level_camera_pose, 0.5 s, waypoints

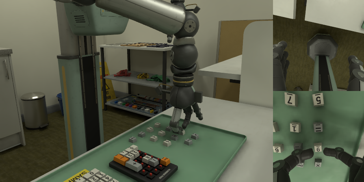R 136 311 648, 2 100 2, 57 -3 82, 18, tips 0 -19 129, 23 102 129, 0 17 131, -23 101 131. L 177 51 1041, 0 100 0, -53 0 -85, 126, tips 0 76 145, 23 -74 147, 0 -74 147, -23 -74 147. Base. Camera 327, 0 27 96, 100 2 0
R534578412502600502557497582018t500500500i500500500m500500500r500500500 L544513510500600500447500415126t500500500i500500500m500500500r500500500 B500500500

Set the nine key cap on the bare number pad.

R534579412502600502555497583009t500503500i500499501m500493498r500501499
